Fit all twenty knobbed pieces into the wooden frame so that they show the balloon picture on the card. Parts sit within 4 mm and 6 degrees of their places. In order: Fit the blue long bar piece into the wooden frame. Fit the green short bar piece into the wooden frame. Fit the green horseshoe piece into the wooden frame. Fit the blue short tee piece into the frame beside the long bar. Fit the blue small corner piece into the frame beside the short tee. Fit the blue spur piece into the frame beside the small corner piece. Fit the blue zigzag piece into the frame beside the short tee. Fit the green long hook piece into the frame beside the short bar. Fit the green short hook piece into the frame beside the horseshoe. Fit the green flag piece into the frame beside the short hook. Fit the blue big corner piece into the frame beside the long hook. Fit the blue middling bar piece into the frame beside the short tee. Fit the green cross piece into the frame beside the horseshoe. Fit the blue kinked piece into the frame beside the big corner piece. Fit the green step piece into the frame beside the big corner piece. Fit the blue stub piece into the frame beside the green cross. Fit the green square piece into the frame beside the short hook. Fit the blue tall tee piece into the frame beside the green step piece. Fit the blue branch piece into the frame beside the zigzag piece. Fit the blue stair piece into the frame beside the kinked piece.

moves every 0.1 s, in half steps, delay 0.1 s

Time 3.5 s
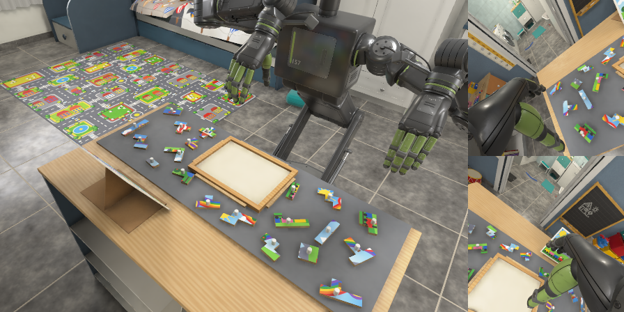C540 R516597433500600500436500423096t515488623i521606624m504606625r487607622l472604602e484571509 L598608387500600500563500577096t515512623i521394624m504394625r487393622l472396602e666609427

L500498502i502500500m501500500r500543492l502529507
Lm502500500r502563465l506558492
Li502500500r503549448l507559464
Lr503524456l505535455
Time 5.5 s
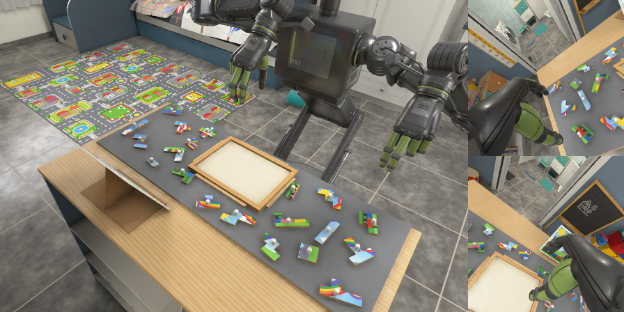C540 R513599435500600500434500425079t515499624i524591626m506595625r490541566l479540560e482570511 L595612389500600501559500581079t515501624i524409626m506405625r490460566l479461560e666610427

R421550552500516500500t500513500i500488500m500488500 L440570546500462500500t500487500i500512500m500512500
R415552557500518500500t500514500i500489500m500488500 L435574549500462500500t500486500i500511500m500512500e452536481
R417550557500518500500t500512500i500488500m500488500 L437574551500462500500t500488500i500512500m500512500e445516477
R417552557500518500500t500510500i500488500m500488500 L437576551500460500500t500490500i500512500m500512500e439512474
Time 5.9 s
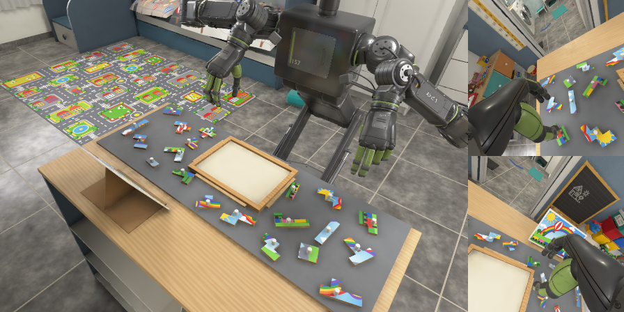C540 R495610447500600500425500434051t515514624i524579626m506581625r490540566l479540559e471575523 L582628399500600501534499594051t515486624i524422626m506419625r490460566l479461560e658617424

R417552557500518500500t500509500i500488500m500488500 L437576551498460500500t500491500i500511500m500512500e425514474
R417552557500518500500t500509500i500494500m500495500 L437576551500460500500t500491500m500505500e415514477
R421550554500516500500t500504500i500496500m500495500 L441572548500462500500t500496500m500505500e417490474
R425546550500516500500t500503500m500497500 L442570544500464500500t500497500m500503500e415470475
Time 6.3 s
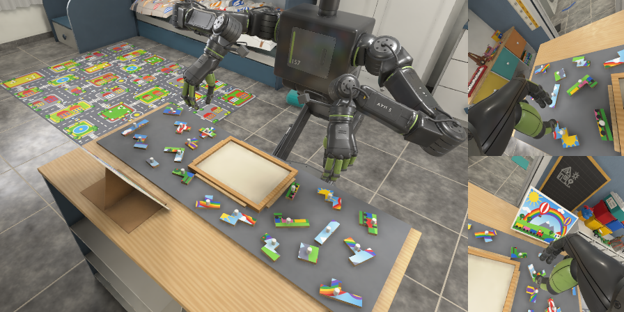C540 R477622459500600500417500445028t515525624i524566626m506569625r490540566l479540559e462583538 L568646410500600501504499600028t515475624i524434626m506431625r490460566l479461560e642620419

R425546550500516500500m500499500 L446570544500464500500i500502500m500501500e407466479
R423548552500516500500t500502499i500499499m500499499r500500499l500500499 L448570544500464500500t500498499m500501499r500500499l500499499e400474488
R419552557500518500500m500498499l500499500 L456560537500470500500m500502500r499500500l500499500e415482495
R417552557500518502500t500502500i500501500m500499500r501500500e494536559 L469542527500478500500t500498500r500500499l500499499e438490500
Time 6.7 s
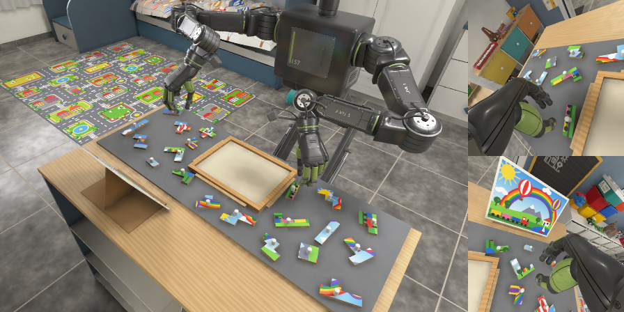C540 R459634470501600500410500455023t515527624i524564625m506567625r490540566l479540559e459590553 L556661418501600500477501597023t515473624i524436626m506434625r490460565l479461559e622614414

R419552555500518502500r500500501 L484522516502488500500t500499500m501500500r500500501l500500501e464494502
R421550552500518500500 L497508506r500500499l500500499
R419550555500518500500 Li500499500m500499500r500500501l500500501
R419550555500518502500
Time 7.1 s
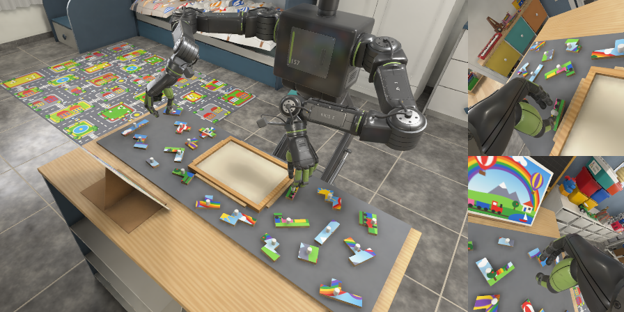C540 R441646482501600500405501468022t515528624i524566625m506566625r490540566l479539560e458597566 L552666421501600500470500595022t515472624i524436626m507434625r490460565l479461559e612612415

R419552555500518502500 Lt500500501
R419552555500518500500
R421550552498518500500
R423548552498518502500 L502498500
